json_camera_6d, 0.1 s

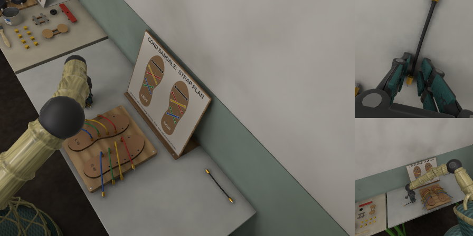R -431 -84 1458, -9 56 83, 69 -57 46, 25. Base. Camera 1206, 8 -56 -82
{"arm": {"position": [-0.431, -0.084, 1.458], "rotation": [-0.722, -0.607, 0.332, 0.686, -0.568, 0.455], "gripper": 0.025}, "base": [0.000, 0.000, 0.000]}

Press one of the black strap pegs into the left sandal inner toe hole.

{"arm": {"position": [-0.430, -0.082, 1.458], "rotation": [-0.722, -0.607, 0.333, 0.686, -0.567, 0.455], "gripper": 0.001}, "base": [0.000, 0.000, 0.000]}
